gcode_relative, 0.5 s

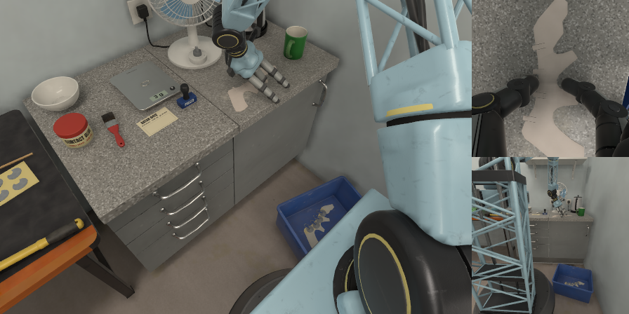R 715 -382 770, 12 -45 -88, -98 -18 -4, 30, tips 0 -28 176, 30 124 158, 0 25 178, -30 124 157. Camera 141 196 1406, 45 -39 -80, -67 -75 0

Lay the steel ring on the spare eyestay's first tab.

G91 G1 X2.5 Y5.4 Z30.9 A0.2 B-3.7 C-4.5 S30.1
